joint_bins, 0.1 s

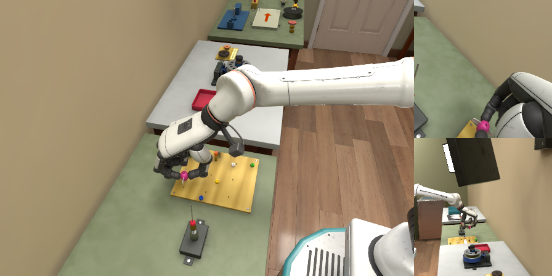R joints 0 7 99 7 47 -45, 662 67 809, 0 -1 -100, 93 36 0, 6, tips 24 46 155, 25 83 157, 9 63 92, -14 59 82, -31 58 74. Torso joints 211. Camera 446 438 1373, 27 -66 -70, -93 -36 -1

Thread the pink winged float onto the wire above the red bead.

122 122 127 117 132 143 0 128 128 128 128 128 128 128 128 128 128 129 128 128 128 128 128
